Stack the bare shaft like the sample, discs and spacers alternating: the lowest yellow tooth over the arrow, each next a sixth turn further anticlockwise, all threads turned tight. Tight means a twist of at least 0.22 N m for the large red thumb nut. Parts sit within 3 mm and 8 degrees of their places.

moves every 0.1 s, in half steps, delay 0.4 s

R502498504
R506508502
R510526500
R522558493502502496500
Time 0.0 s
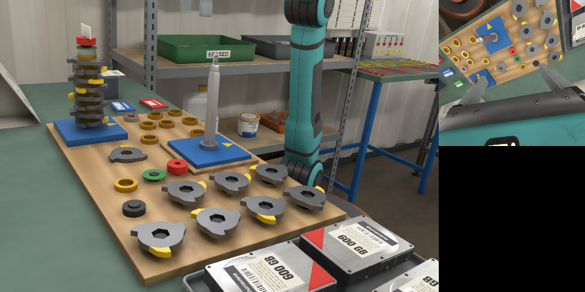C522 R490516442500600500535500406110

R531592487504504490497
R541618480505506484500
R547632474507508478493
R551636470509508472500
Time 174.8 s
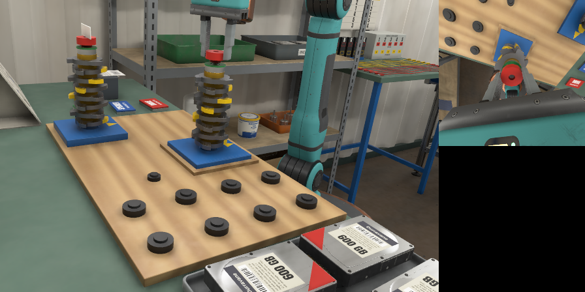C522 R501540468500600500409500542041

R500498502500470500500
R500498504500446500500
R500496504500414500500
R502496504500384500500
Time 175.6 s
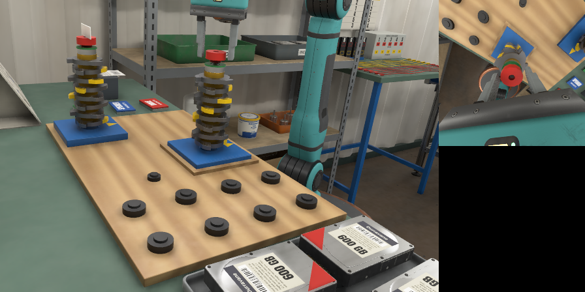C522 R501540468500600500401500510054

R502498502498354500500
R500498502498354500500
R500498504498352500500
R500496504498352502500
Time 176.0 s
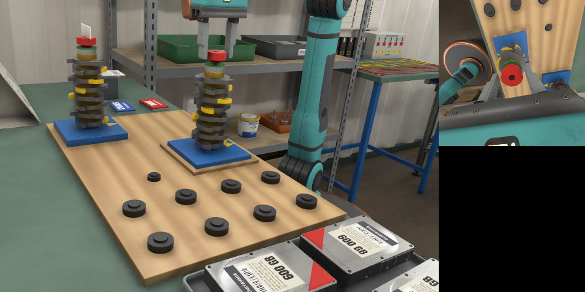C522 R501540468501600501424501436054

R502496504498354502500
R502496502500354500500
R502498502500354500500
R500498502500354500500
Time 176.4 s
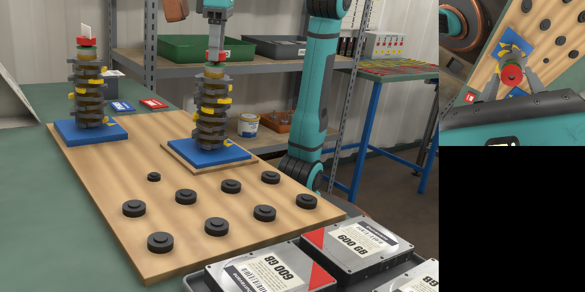C522 R501540467500600500496500400054

R500498504498354500500
R502498504498354500500
R502498502500352500500
R502498502500352500500
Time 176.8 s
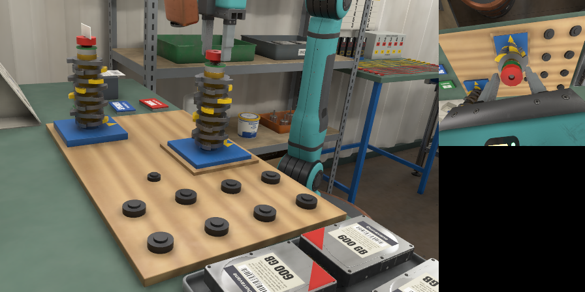C522 R501540467500600500571500429054

R500498502500352500500
R500498504500354498500
R500496504500354500500
R502496502500354500500
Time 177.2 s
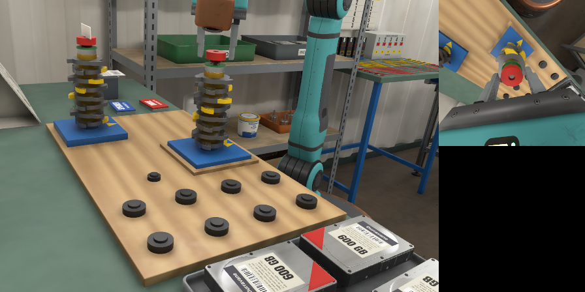C522 R501540468500600500600500505054

R502496502500354500500
R502498502500362500500
R500498502500400500500
R500498502500444500500
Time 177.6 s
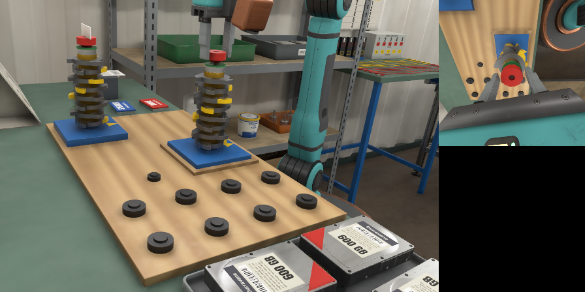C522 R501540468500600500564500577054

hold
hold
hold
hold
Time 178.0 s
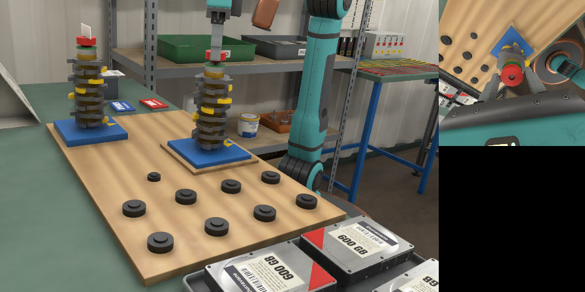C522 R501540468500600500499500600054

R502498504500500500474
hold
hold
hold
R502498502500524500500
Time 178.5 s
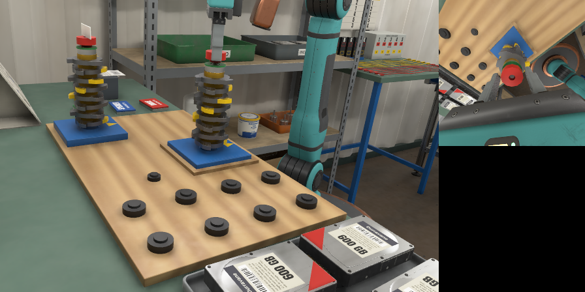C522 R501540467500600500494500600054

R502498502500566500500
R502498502500608500500
R502498502500630500500
R502498502500638500500
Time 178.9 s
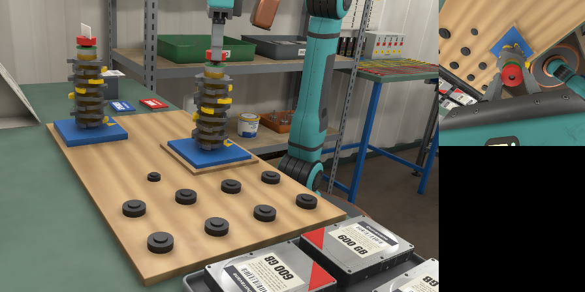C522 R501540468500600500494500600043

R502498502500642500500
R502498502500642500500
R502498502500642500500
R502498502500642500500
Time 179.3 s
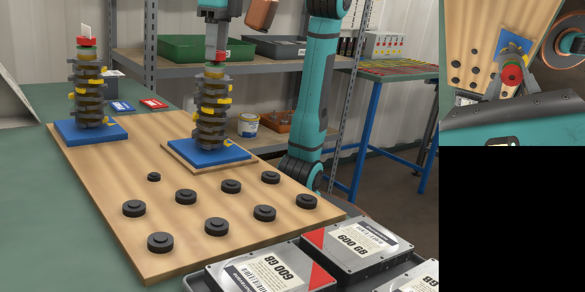C522 R501540468500600500549500587043

R502498502500642500500
R502498502500642500500
R502498502500642500500
R502498502500642500500
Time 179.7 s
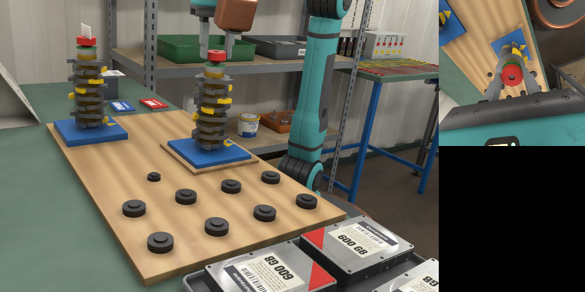C522 R501540468500600500597500526043

R502498502500642500500
R502498502500642500500
R500498502500642500500
R500498502500642500500
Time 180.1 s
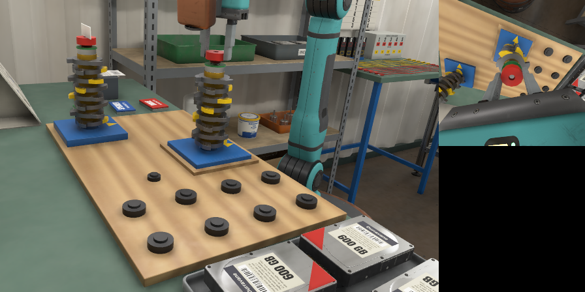C522 R501540468500600500586500448043

R500498502500642500500
R500498502500642500500
R500498502500642500500
R500498502500642500500
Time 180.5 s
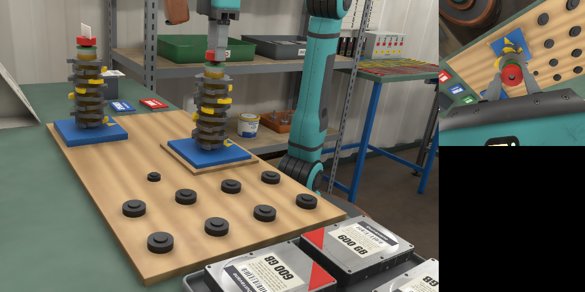C522 R501540468500600500522500403043

R502498502500642500500
R502498502500644500500
R502498504500644500500
R502498504500642500500
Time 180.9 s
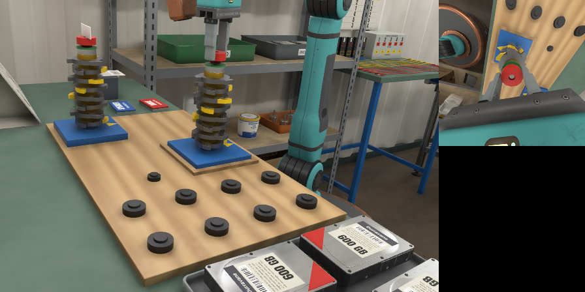C522 R501540468500600500446500416043

R502498504500642500500
R502498504500618500500
R502498504500576500500
hold
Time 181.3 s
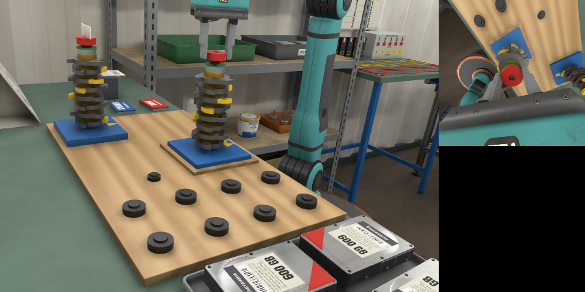C522 R501540467500600500402500482043

hold
hold
hold
R502498504500494500511
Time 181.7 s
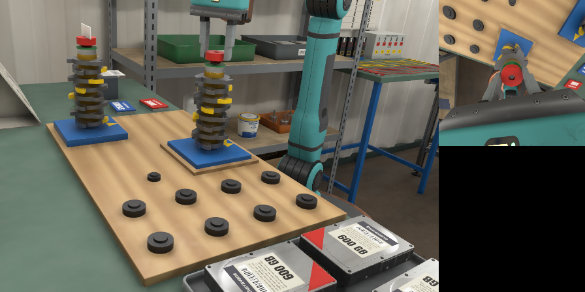C522 R501540467500600500409500541043

R502498504500486500500
R500498502500468500500
R500498502500446500500
R500498502500414500500
